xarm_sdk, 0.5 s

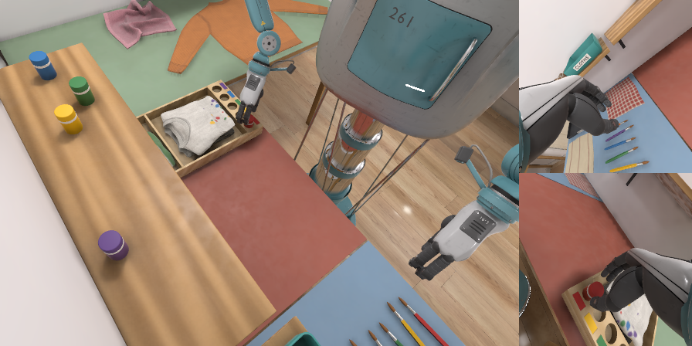R 143 -320 94, 1 0 -100, 99 11 1, 46, tips 15 16 124, 21 77 125, 4 77 125. L 402 216 334, 8 -1 -100, -98 17 -8, 28, tips 15 -25 124, 21 -68 125, 4 -69 125. Base. Camera 740 12 866, -48 -21 -85, -55 83 11
right.set_servo_cartesian([142.9, -320.0, 94.1, 179.3, 0.0, 96.4])
right.set_gripper_position(408)
right.move_thumb(14.9, 16.2, 124.3)
right.move_index(21.0, 77.1, 125.2)
right.move_middle(4.3, 77.4, 125.2)
left.set_servo_cartesian([402.2, 215.7, 333.8, -175.2, 0.3, -100.0])
left.set_gripper_position(250)
left.move_thumb(15.4, -25.3, 124.3)
left.move_index(21.1, -68.4, 125.4)
left.move_middle(4.0, -68.7, 125.1)
base.move(0.0, 0.0, 0.0)

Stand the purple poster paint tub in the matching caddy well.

right.set_servo_cartesian([180.5, -328.8, 179.0, 178.0, 0.6, 99.7])
right.move_thumb(15.0, 16.3, 124.3)
right.move_index(21.0, 77.2, 125.2)
right.move_middle(4.3, 77.0, 125.1)
left.set_servo_cartesian([402.2, 215.7, 333.7, -175.2, 0.3, -100.0])
left.set_gripper_position(248)
left.move_thumb(15.3, -25.5, 124.3)
left.move_middle(4.0, -69.4, 124.9)
base.move(0.0, -0.2, 0.0)
